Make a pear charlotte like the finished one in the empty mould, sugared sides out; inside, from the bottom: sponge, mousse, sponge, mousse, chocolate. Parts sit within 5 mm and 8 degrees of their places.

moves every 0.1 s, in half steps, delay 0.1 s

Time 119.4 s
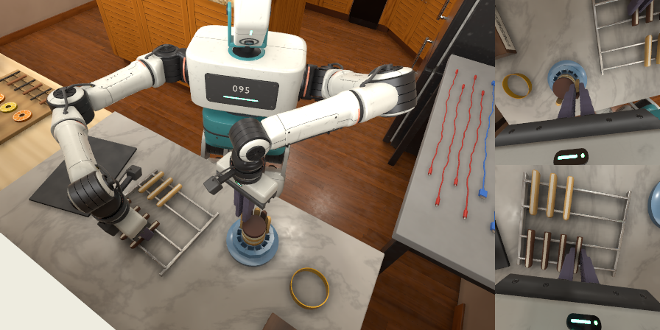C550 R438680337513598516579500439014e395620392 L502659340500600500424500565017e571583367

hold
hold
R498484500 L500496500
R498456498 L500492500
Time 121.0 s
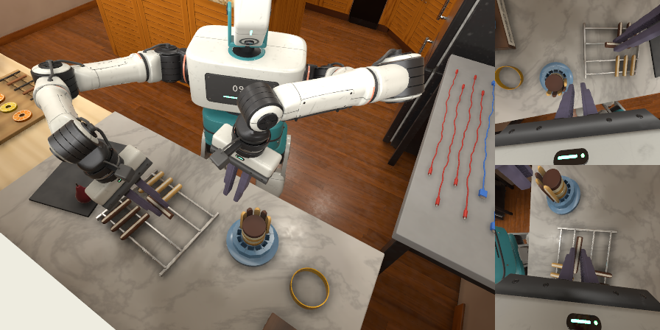C550 R452657344542591503435532432014e386610403 L494640344483598503415484549017e574578372

R529484513540588484500 L470468517510480519500
R529484513542588482500 L470468517510480519500
R527482515544586482500 L470466517510480519500
R527482515546584480500e485486529 L472466517510480517500
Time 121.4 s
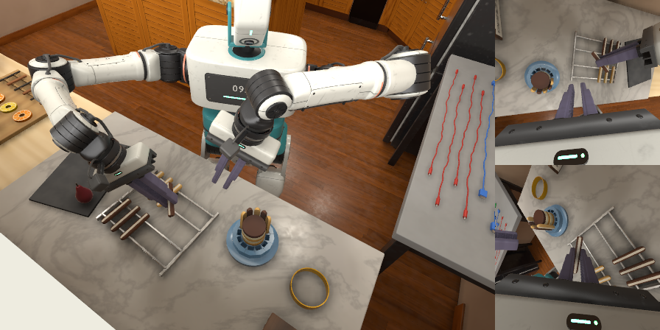C550 R458653347553585498415553499014e382609409 L487633348468595506411468533017e577577373

R527482513550582479500 L472470515510480517500
R527482513552580477500 L472474515510482517500
R527482513556578477500 L475484512509486513500
R527482515559576476500 L479502508505492507500
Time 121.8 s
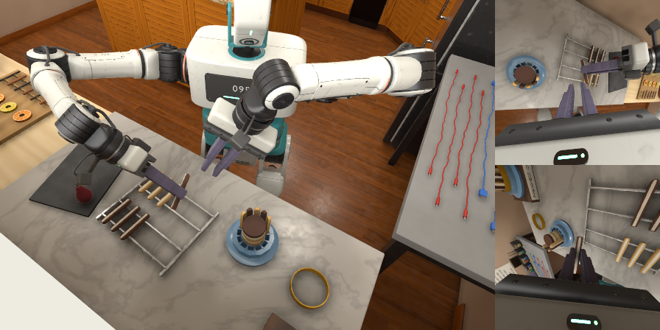C550 R464649350564577493445552566014e379607414 L481627352456589507412455518017e580577374

R527482515559574474500 L483516506
R527482515561570474500 L488520503
R523484512557560475500 L492518501
R517488510544546480500 L492518501
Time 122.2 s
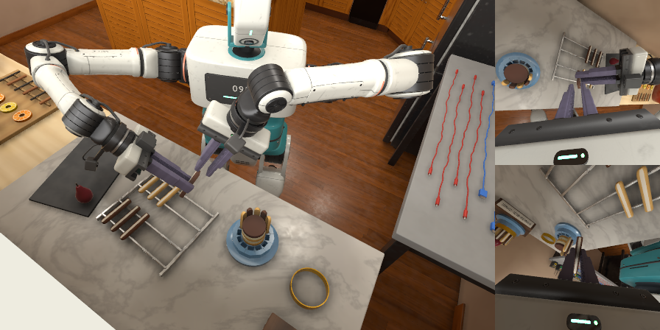C550 R470645353573568488499518598014e376606420 L478630353454589508413453515017e579577373

R510494505529528487500 L490518503
R504496502 L490518503
L492516499
L496512500
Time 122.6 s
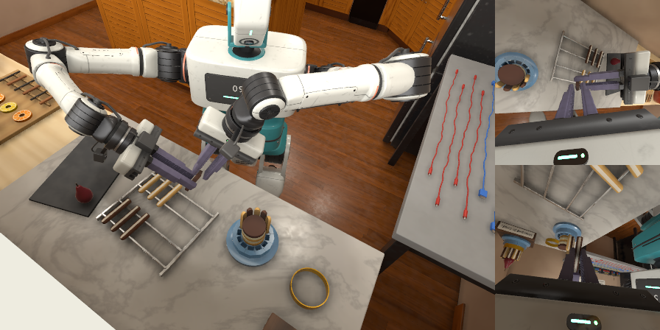C550 R472644354576564487517500599014e375606422 L476634353454589508413453515017e578578372

L496506502
L498502500
hold
hold
hold
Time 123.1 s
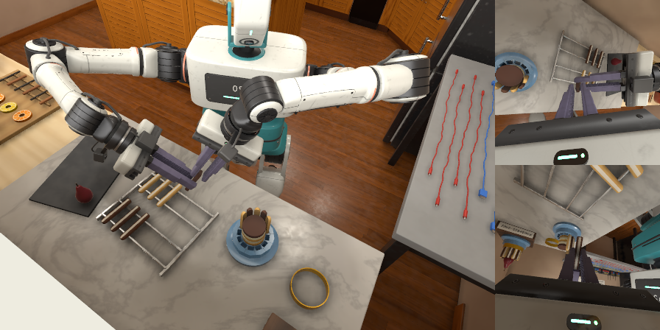C550 R472644354576564487517500599014e375606422 L475635353454589508413453515017e577579372

L500500500502500500490
hold
hold
hold
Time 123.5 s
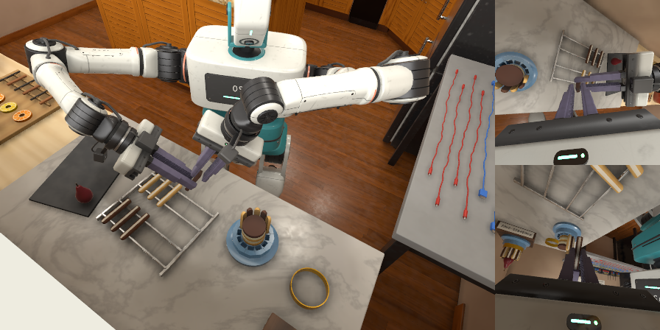C550 R472644354576564487517500599014e375606422 L475635353454588508413453515017e577579372

hold
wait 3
R500500500500502500513
hold
R500500500500500500500
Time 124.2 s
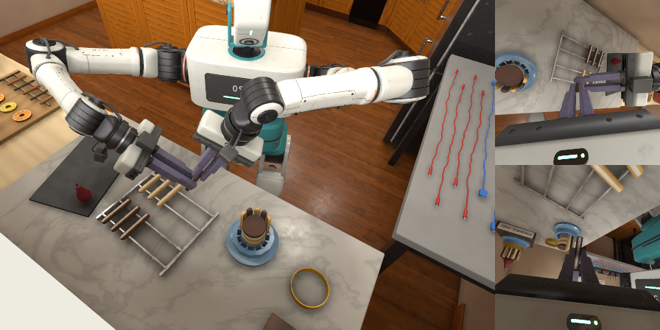C550 R472644354576564487517500599014e375606422 L475635353454588509413453515009e577579372

hold
R490492503 L502498500
R469474505 L506496501
R461472508485486507500e494494520 L510494499
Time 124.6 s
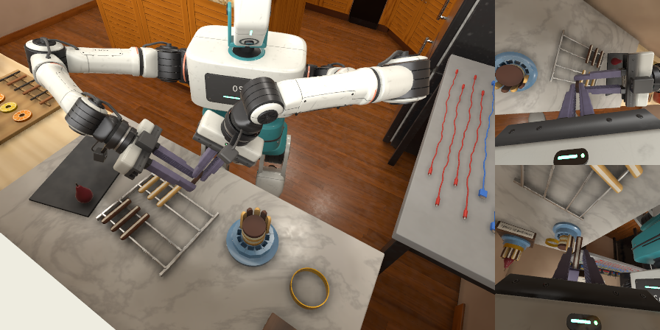C550 R471643354576564487517500599027e375606422 L475635353454588509413453515009e577579372

R467490509462460516500e497494510 L512492497
R477506510448442523500 L519490494
R485514509443436527500 L523488492498500496500
R487518507441432526500 L526492484497500488500
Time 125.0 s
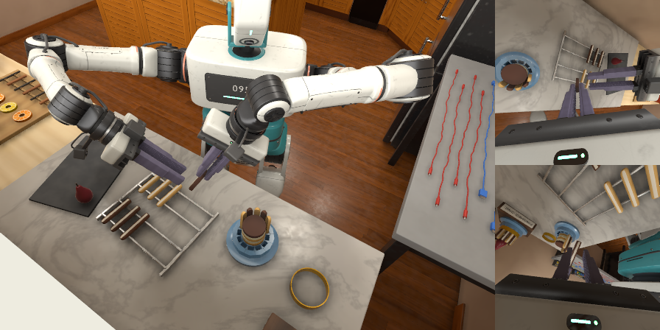C550 R464640356572569490490525596027e374606425 L478633352454588508413453515009e580579372

R487518509443430525500 L529496475496500480500e475480510
R485518509448428523500 L529498469495502473500
R487518509450426521500 L531498469495502471500
R487518509452424519500 L531498467495500471500
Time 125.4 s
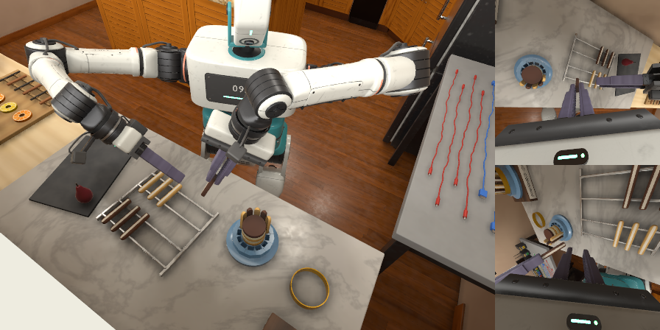C550 R461644358562578494440553559027e375607421 L484632347466594506407466517009e575576374

R487518509454424520500 L532498465493500469500
R487516507456422518500e508500485 L531500467493502469500
R487518509458420518500e510498483 L531506469495502473500
R487516509460418516500e510500483 L529516475496500480500
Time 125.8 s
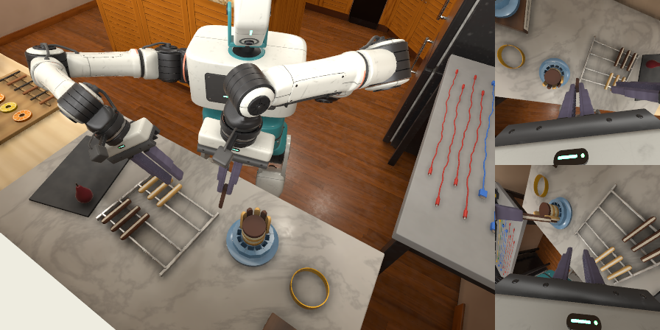C550 R458648360553585499415553495027e377608417 L492631340488599502402488518009e565573374

R487516509464416515500 L520526482497500486500
R485516507467416513500 L513530491
R487516509469414513500 L508530497498500498500
R487516509471414511500 L506530499
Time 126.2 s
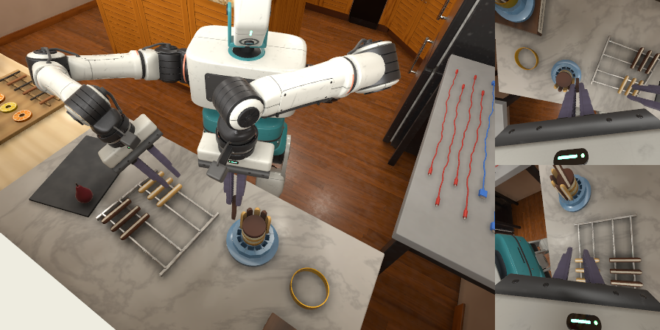C550 R455652361542591504434533433027e379609414 L496636336500600501402499519009e561575373

R487516509475412510500e510502483 L506530499
R487516509477412510500 L506530499
R485516509479412508500 L504530498
R487516509481410506500 L504530498
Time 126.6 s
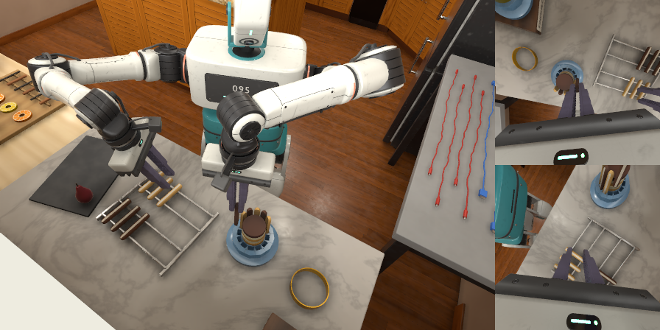C550 R452655363530595509490512401027e381610409 L498643336500600500402500519009e564576372

R485516509483408504500 L504526498
R487522509487410505500e512510481 L506524499
R487534509492412503500e510510485 L504522498
R491548509494432501500 L504518498
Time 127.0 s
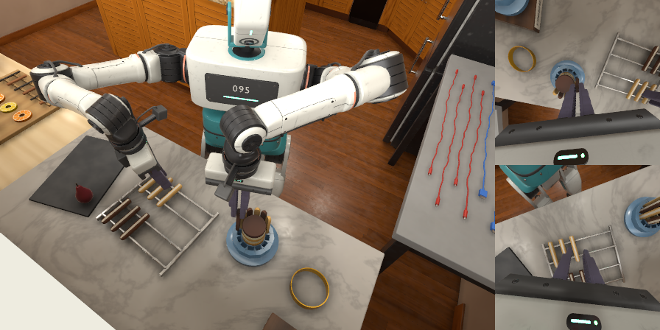C550 R449659365519597514555501417027e383613405 L499649335500600500402500519009e565578371

R497560508498464502500 L502514498
R500552504 L502508498
R502526500500498500500 L502504498
R500506500
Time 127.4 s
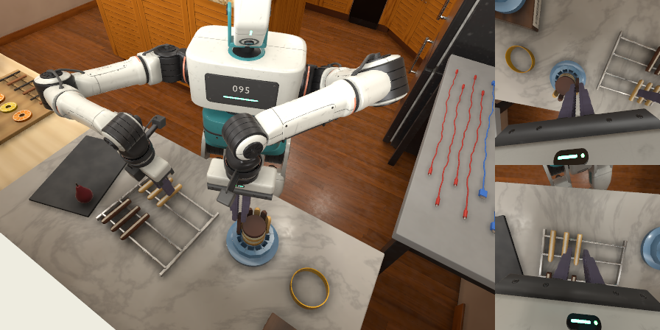C550 R448671367512598517579501439027e384617404 L499652335500600500402500519009e566579370

L500500500
hold
hold
R506520505 L502502502
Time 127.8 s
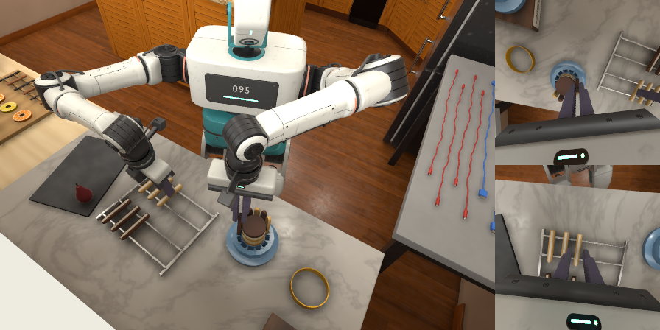C550 R448671367513598517579500439027e384618404 L500652335500600500402500519009e566579370

R507538507 L502502504
R507540507 L502504502
R503532506 L502508502
R502518504 L502512500
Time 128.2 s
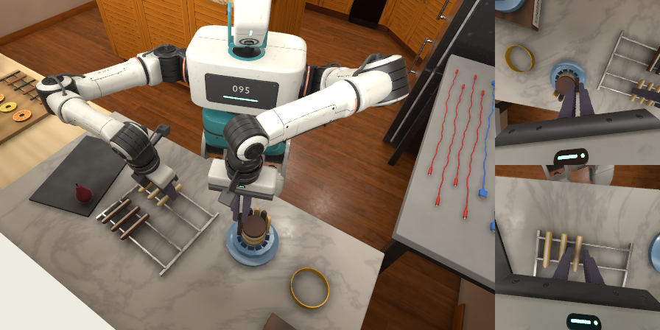C550 R450678368512598517580500439027e383620404 L500653335500600500402500519009e566579370

L500510500
L498506500
hold
hold
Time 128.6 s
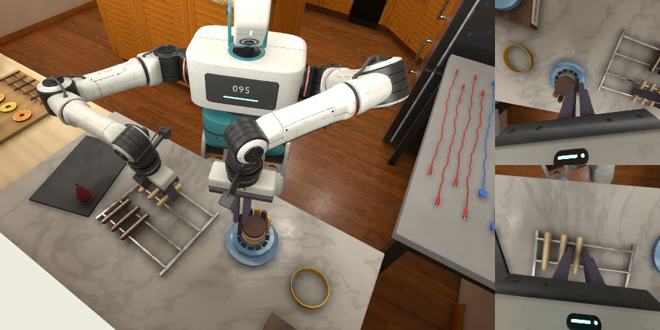C550 R450680368513598517579500439027e383622404 L500655336500600500402500519009e567580370

hold
R500500500500500500483 L500510500500502500500
L500518500
L502518500
L502512500
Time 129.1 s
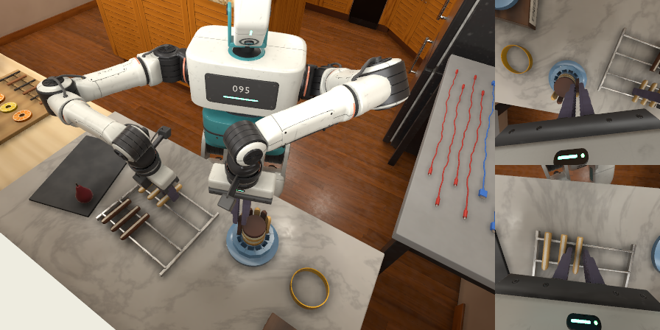C550 R450680368513598517579500439024e383622404 L500657336500600500402500520009e567581369

L500506500
hold
R500500498500500500496
hold
hold
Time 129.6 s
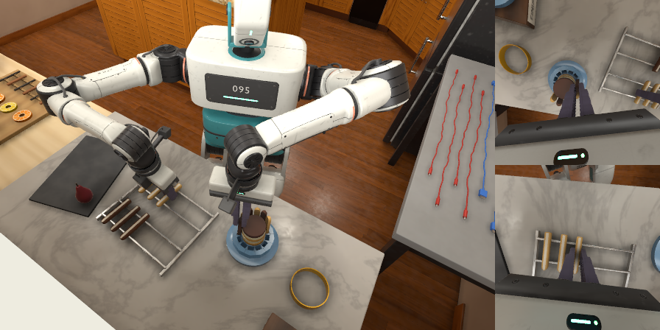C550 R450680368513598517579500439014e383622404 L500658336500600500402500520009e567581369

hold
L500500500500500500508
hold
hold
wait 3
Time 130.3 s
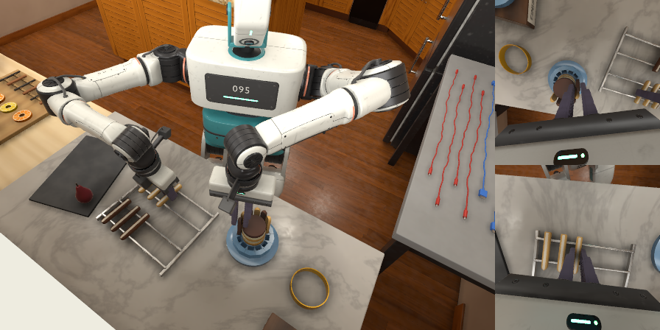C550 R450680368513598517579500439014e383622404 L500658336500600500402500520017e567581369

R500484500 L500498500
R498456498 L500494500
R501434494500518500500 L500486500
R507424491504548498500 L500480500
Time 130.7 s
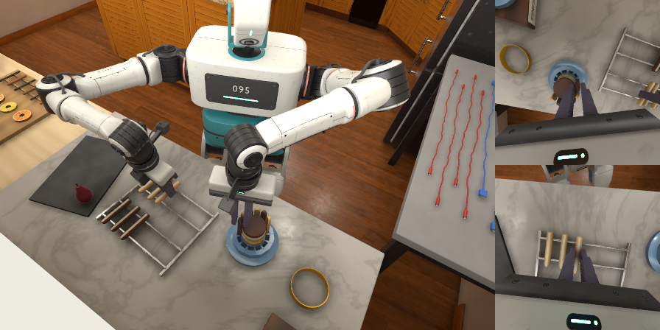C550 R449673368513598516578500438014e383620404 L500657336500600500402500520017e567581369

R513436489508574497500e497466512 L500476500e497486510
R517464490512588497500e492474515 L498472502
R519482490515594495500 L496466504502500504500
R519484490517596494500 L489462507501498508500
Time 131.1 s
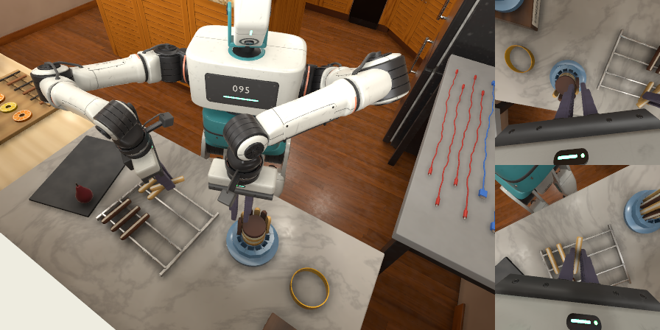C550 R453662366523597513532505405014e383613406 L499652336499600500402499520017e566578370

R519484490521596492500 L485462515503498510500
R519484490523596490500 L478464520503500514500
R517484488527594491500e490486519 L476468520502500518500
R519484488529592489500 L474470524504498518500
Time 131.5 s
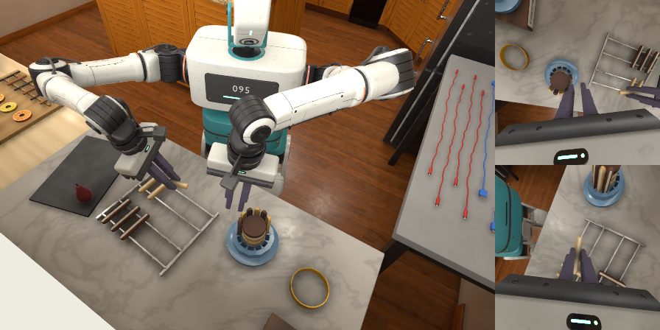C550 R457659363536593506462521410014e380612410 L496644339490599501402490519017e569577372

R519484488533592487500 L474468524504498518500
R517484490536590485500 L472468523504500518500
R517484490538588484500 L474468522504500518500
R519482490542588484500 L474468524504500520500
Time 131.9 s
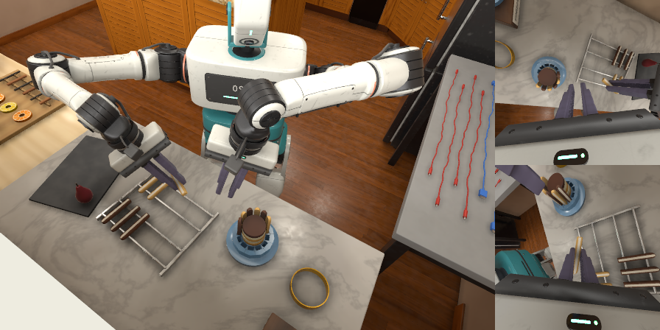C550 R461655361547588501419544463014e379610413 L490637344476597504405476518017e573576373

R519482488544586482500e494488516 L474466524504498520500
R517482488546584480500 L474466524504498518500
R517482490550582479500 L474470522504500518500
R517484490552580477500 L474474522504500517500
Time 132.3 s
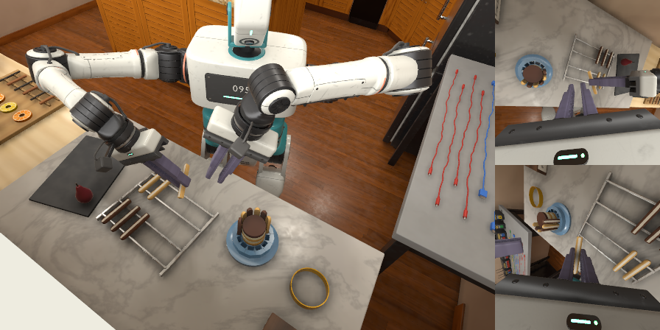C550 R465651358559581496425556535014e377609417 L484629349462592506409461516017e578576374

R519482490554578477500 L478486516503500514500
R517482490557576475500 L481500510501500508500
R517482490559574474500 L483514506502500504500
R517482490561570474500e497490512 L485518505
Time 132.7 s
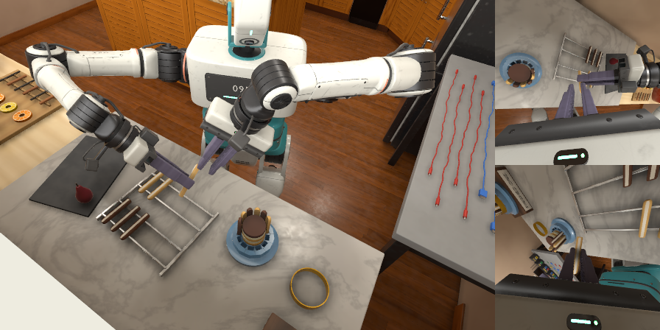C550 R469647356569572491472538588014e376608420 L479627352454589508413453515017e580577374

R515484489557560475500e499486510 L490520503
R513488493544546480500e499494506 L492520501
R507492495527528487500 L492520501
L490516501
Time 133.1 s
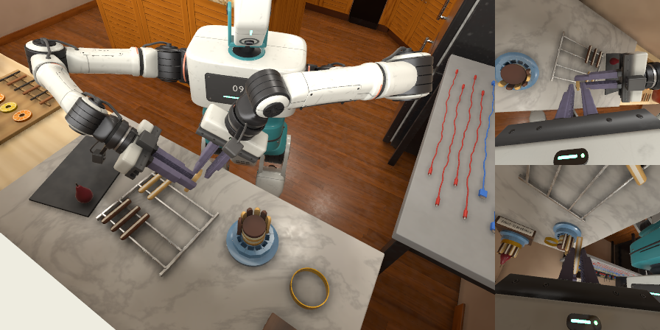C550 R472644354575565487515503599014e375606422 L477632353454588508413453515017e579578373

R500500500502502500500 L492514501
L494512501
hold
L498502500
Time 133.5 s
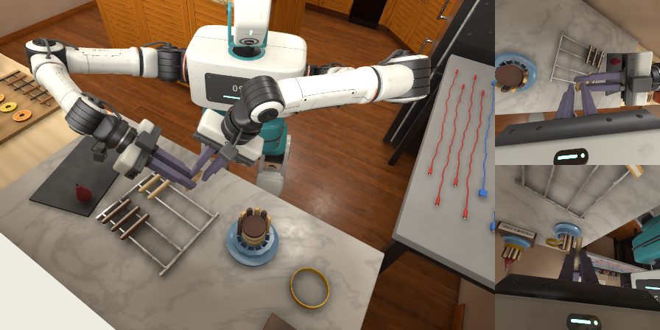C550 R472644354575564487517500599014e375606422 L475635353454588508413453515017e578579372

hold
hold
L500500500500500500490
hold
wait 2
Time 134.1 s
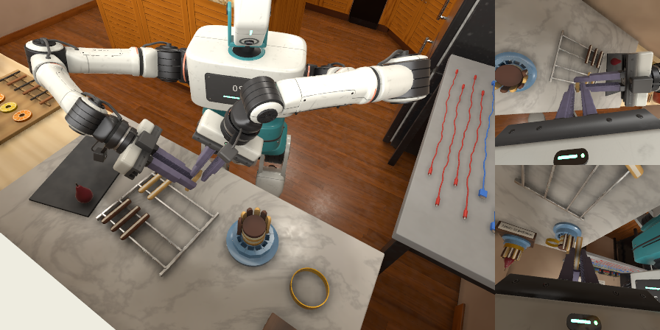C550 R472644354575564487517501599014e375606422 L475635353454588508413453515009e577579372

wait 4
R500500500502500500513
hold
hold
hold
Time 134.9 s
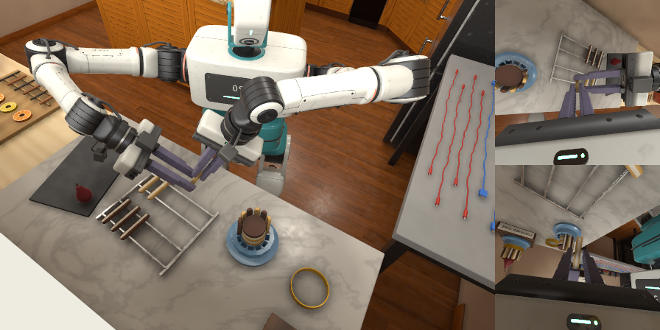C550 R472644354575564487517500599027e375606422 L475635353454588508413453515009e577579372

R490490501 L502500500
R469474505498500500500 L506496499
R457474504485486507500 L512492497
R458490498462462516500 L516488498
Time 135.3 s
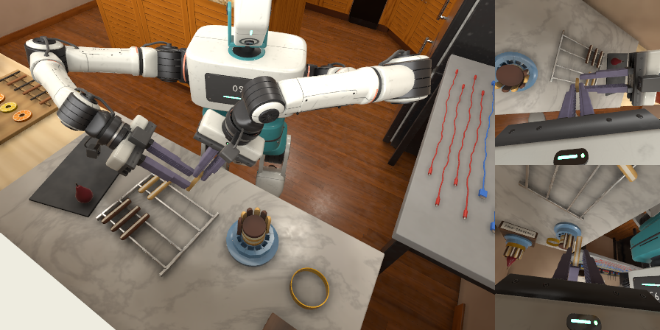C550 R468641355575565487516502599027e374606424 L476634353454588508413453515009e578579372

R465506493448442523500 L523490492500498496500
R471514489443434527500 L526490484503492492500
R473518489443432525500 L525492474503486486500
R473518489444430523500 L527498466504482478500e469480509
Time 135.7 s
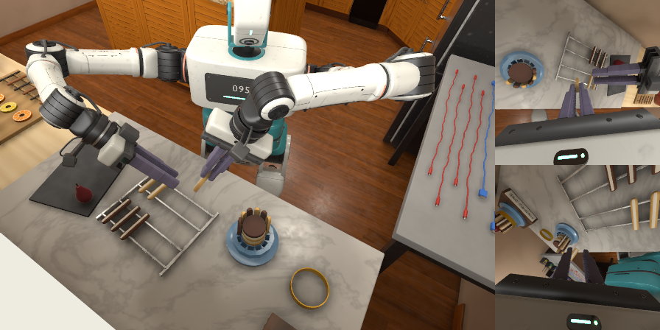C550 R460642353568573491470538587027e375607422 L481632350457590507411456511009e580578373

R473518489446428523500e510498481 L526500462504480474500e459478510
R473518489448426523500 L526498462504478474500
R473518489452424521500 L526500460503476474500
R473518489454424520500 L526500460500476476500
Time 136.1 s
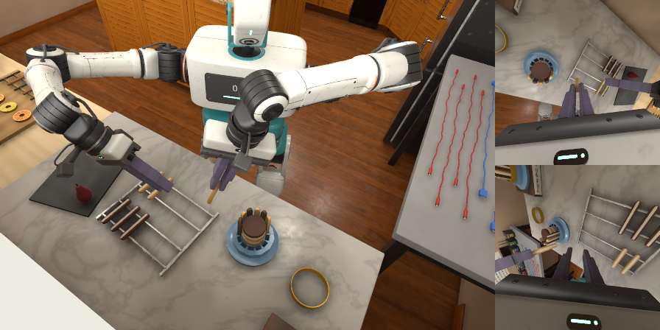C550 R454646351559581496426556537027e377608417 L487631342473596505404473495009e572574374

R473518489456422518500 L526500460500476476500
R473516489458420518500 L528498461498476476500
R473516489460418516500e514500477 L526504464498478476500
R473516489462416514500e514500479 L525512468498480480500
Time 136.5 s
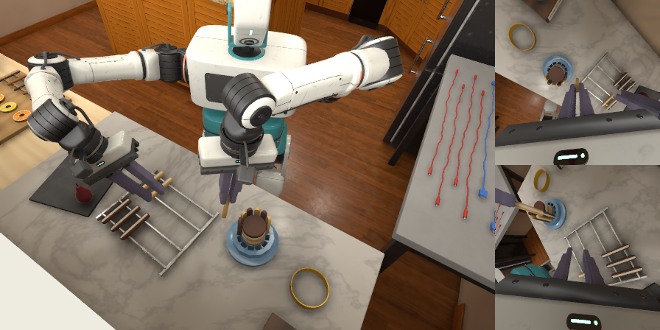C550 R448649348548587501417546470027e380610412 L493631334490600502403491477009e562573375

R471518489465416513500e514502477 L522524476497484486500
R473518489469414513500 L515532489497492492500
R473516491471412511500 L508534499
R473514491473412509500 L508534501
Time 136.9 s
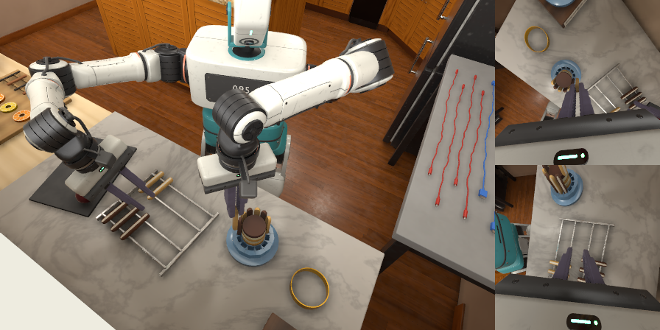C550 R442653346538592506452525416027e383610407 L497637330500600500405500468009e557574374

R473516489475412510500 L508534501
R473516489479410508500 L506534503
R471516489481410506500 L506532503
R471514489483410506500e518498480 L506530501
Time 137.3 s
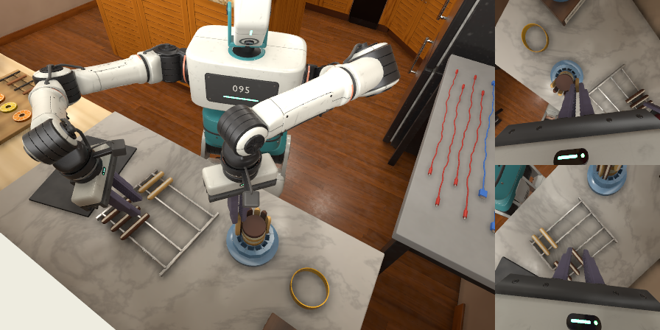C550 R436657344526596511516507402027e386612402 L498644330500600500405500468009e560575373

R473522489487410505500e518500482 L506528501
R475534492490410503500e516500483 L506524501
R480550494494430501500e507502495 L504520500
R490560499496466502500 L504516500
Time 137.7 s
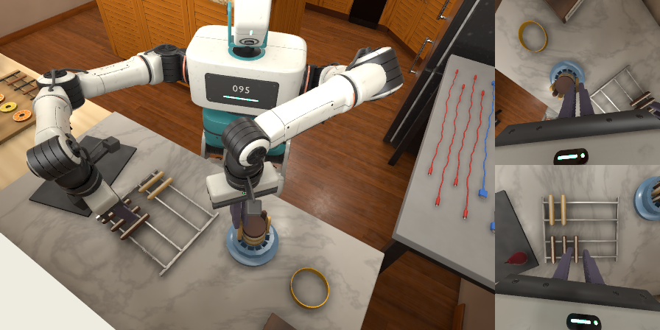C550 R430663342515598516574500432027e390613398 L500650330500600500405500468009e562577372

R500550502498490502500 L502512500
R502526502500498500500
R500506500 L502502500
hold
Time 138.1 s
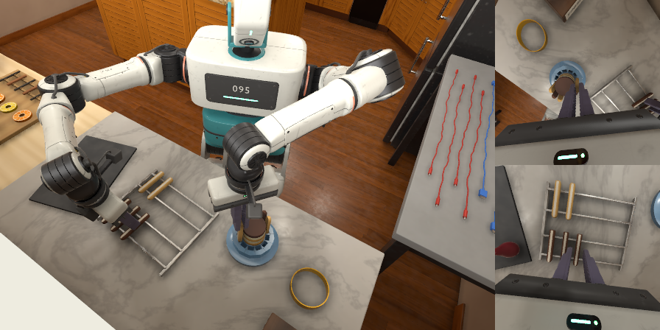C550 R429671342513598517580500440027e389615398 L500652330500600500405500468009e563577371

L500500500
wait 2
R504520504 L500500502500498500500
R507540507 L502502504
R507542507 L502504504
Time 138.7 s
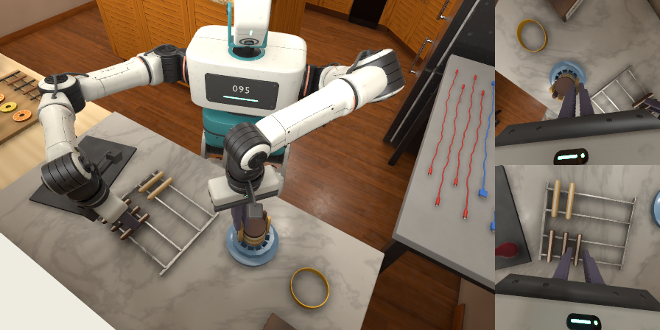C550 R430673342513598517580500439027e389616398 L500652330500600500405500467009e563577371

R505532507 L502508502
R504518504 L500510500
L500512500
hold
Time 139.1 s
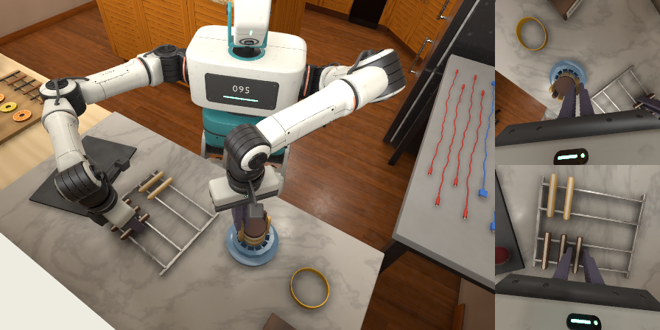C550 R431680343513598517580500440027e388619399 L500654331500600500406500467009e564578371

hold
hold
R500500500500500500483 L500508500
L500516500
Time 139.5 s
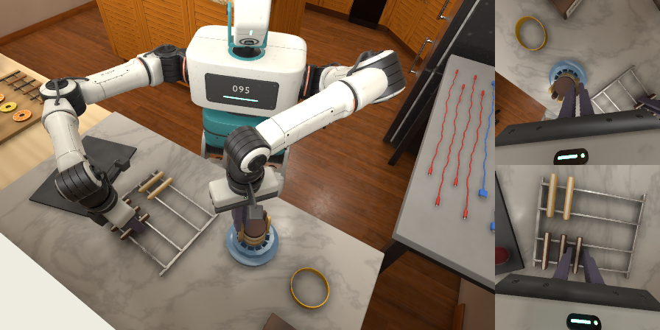C550 R431680343513598517580500439027e388619399 L500655331500600500406500467009e564578371

L500518500
L500514500
L500508500
hold
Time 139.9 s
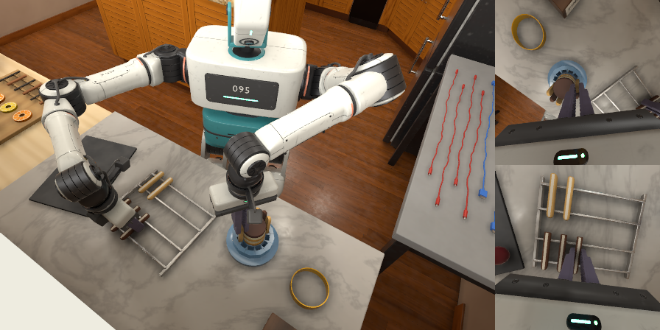C550 R431680343513598517580500439014e388619399 L500658331500600500406500467009e564579370

hold
R500500500500500500496
hold
hold
L500500500500500500508
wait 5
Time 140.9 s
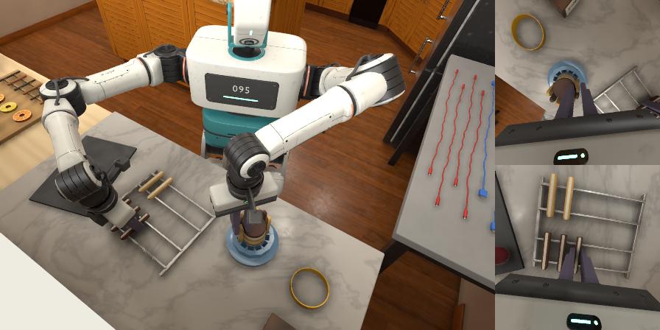C550 R431680343513598517580500439014e388619399 L500659331500600500406500467017e564579370

R500484498 L500496500
R498456498 L500492500
R502432498500518500500 L500486500
R514424501504548500500 L500480500
